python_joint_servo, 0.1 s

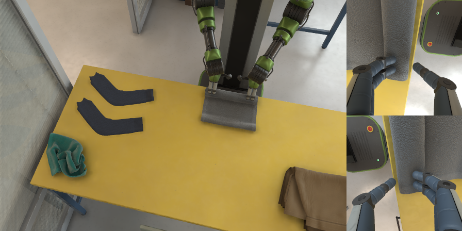R joints -21 -4 79 12 -104 21, 348 -100 835, 14 0 -99, 99 0 14, 33, tips 0 -25 145, 12 25 147, -12 25 147. L joints -22 -5 79 12 -105 22, 344 98 835, 13 0 -99, -99 0 -13, 33, tips 0 26 145, 12 -24 147, -12 -24 147. Torso joints 829. Base. Camera 1325 -36 2328, -45 -14 -88, -23 97 -3
right.servo_j([-0.375, -0.077, 1.378, 0.204, -1.820, 0.374])
right.gripper.move(0.033)
right.move_thumb(0.000, -0.025, 0.145)
right.move_index(0.012, 0.025, 0.147)
right.move_middle(-0.012, 0.025, 0.147)
left.servo_j([-0.387, -0.080, 1.379, 0.205, -1.824, 0.384])
left.gripper.move(0.033)
left.move_thumb(0.000, 0.026, 0.145)
left.move_index(0.012, -0.024, 0.147)
left.move_middle(-0.012, -0.024, 0.147)
torso.move(0.829)
base.move(0.000, 0.000, 0.000)

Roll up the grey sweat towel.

right.servo_j([-0.375, -0.069, 1.343, 0.203, -1.793, 0.369])
left.servo_j([-0.386, -0.071, 1.345, 0.204, -1.797, 0.377])
left.move_index(0.012, -0.025, 0.146)
left.move_middle(-0.012, -0.025, 0.147)
